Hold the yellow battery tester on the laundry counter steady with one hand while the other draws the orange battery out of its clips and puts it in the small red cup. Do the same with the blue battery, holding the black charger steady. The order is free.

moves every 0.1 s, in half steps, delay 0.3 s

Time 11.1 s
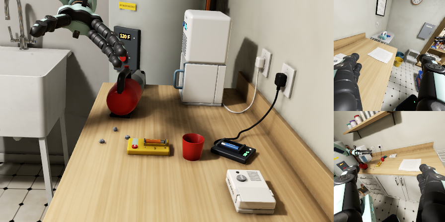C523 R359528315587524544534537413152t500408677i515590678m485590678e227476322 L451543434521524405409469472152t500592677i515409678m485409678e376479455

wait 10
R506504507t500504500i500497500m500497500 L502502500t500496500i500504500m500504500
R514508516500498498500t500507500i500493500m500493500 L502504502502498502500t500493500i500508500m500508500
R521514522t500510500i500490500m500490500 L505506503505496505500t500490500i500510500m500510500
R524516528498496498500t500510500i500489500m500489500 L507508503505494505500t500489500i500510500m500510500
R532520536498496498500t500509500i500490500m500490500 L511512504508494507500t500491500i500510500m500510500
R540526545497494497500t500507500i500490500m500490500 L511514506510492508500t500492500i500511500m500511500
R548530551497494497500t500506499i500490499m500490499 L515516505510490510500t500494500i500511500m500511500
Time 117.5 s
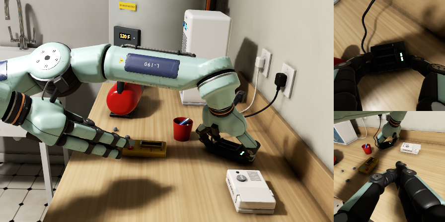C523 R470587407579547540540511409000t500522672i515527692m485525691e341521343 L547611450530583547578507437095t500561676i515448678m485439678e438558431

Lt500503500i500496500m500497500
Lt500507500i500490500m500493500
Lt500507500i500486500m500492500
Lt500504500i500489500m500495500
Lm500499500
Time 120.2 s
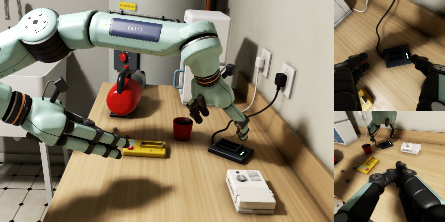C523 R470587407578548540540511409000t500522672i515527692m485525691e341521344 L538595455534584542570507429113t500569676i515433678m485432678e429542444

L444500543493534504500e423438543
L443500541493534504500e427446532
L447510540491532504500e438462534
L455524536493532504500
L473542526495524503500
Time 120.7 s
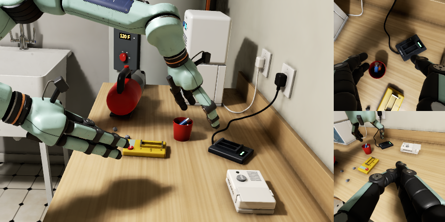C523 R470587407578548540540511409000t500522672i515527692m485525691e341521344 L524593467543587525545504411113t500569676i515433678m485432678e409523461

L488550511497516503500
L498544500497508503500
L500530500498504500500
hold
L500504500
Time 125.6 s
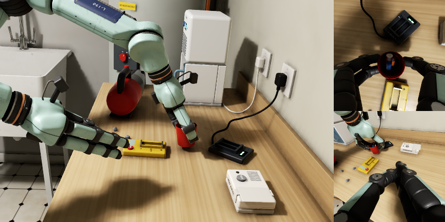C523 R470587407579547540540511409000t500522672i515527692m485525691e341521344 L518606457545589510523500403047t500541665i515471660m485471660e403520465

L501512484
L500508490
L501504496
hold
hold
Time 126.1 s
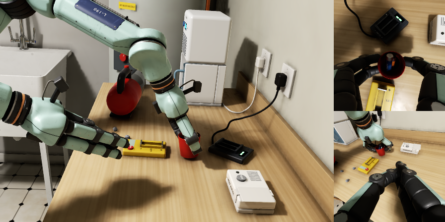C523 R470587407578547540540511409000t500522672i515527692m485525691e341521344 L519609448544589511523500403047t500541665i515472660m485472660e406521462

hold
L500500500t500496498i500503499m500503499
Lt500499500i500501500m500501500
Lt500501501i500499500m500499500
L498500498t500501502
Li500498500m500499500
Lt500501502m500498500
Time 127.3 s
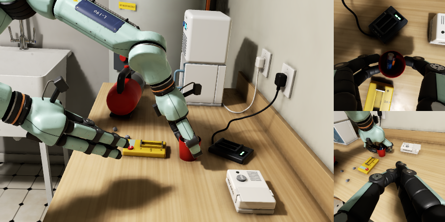C523 R470587407578547540540511409000t500522672i515527692m485525691e341521344 L519610447545589510523500403054t500545669i515469660m485469660e406521462

L496478499t500509501i500489505m500489505
L493468497t500510500i500488502m500488502
L491458498t500511499i500487501m500487501
L485446497t500507499i500490500m500490500e479480498
L477438497500500502500t500503499
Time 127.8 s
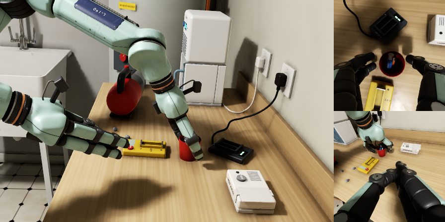C523 R470587407578547540540511409000t500522672i515527692m485525691e341521344 L519607447545589510523500403084t500557677i515451677m485451677e405520461

L467436497t500499500
L456438495499500504500t500498500i500499500m500499500
L448442495t500498500
L444446498499500504500
L448452497499500506500t500499500
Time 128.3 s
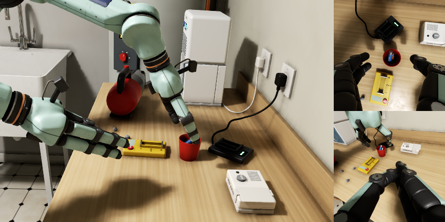C523 R470587407578547540540511409000t500522672i515527692m485525691e341521344 L514593446544589511523500403107t500567677i515437678m485437678e399513460

L452458496
L465470497499500504500
L477480499
L490492500
hold
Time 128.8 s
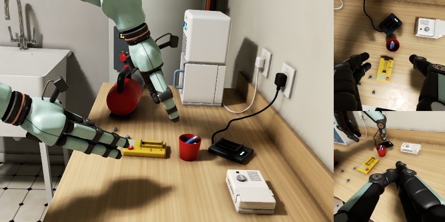C523 R470587407578547540540511409000t500522672i515527692m485525691e341521343 L500579445541591510523500403105t500565677i515437678m485437678e385502453

L500500500
hold
hold
hold
hold
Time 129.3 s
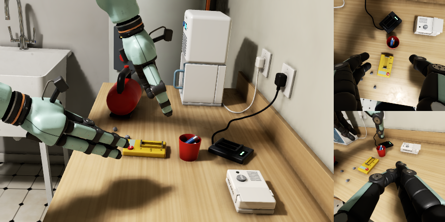C523 R470587407578547540540511409000t500522672i515527692m485525691e341521344 L497577445540591509523500403105t500565677i515437678m485437678e382500452

hold
hold
hold
hold
hold
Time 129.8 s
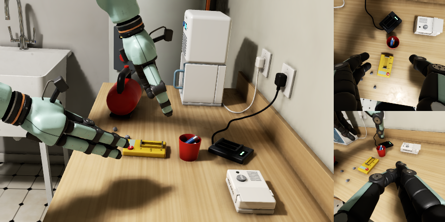C523 R470587407578547540540511409000t500522672i515527692m485525691e341521344 L497577445540591509523500403105t500565677i515437678m485437678e382500452

hold
hold
hold
hold
hold
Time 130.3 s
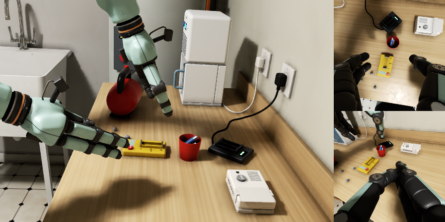C523 R470587407579547540540511409000t500522672i515527692m485525691e341521344 L497577445540591509523500403105t500565677i515437678m485437678e382500452

done
